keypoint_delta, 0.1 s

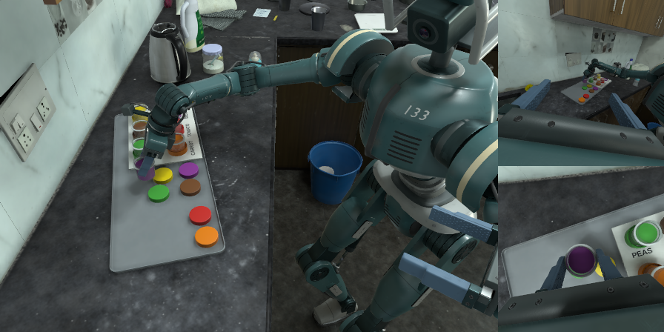R -279 686 776, -46 88 -6, -13 0 99, 55. L 224 412 318, -79 7 61, 61 16 78, 110. Base. Camera 1652, -1 67 74, 100 1 0

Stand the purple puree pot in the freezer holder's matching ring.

R505493551496500510503500502 L500500500 B500500500
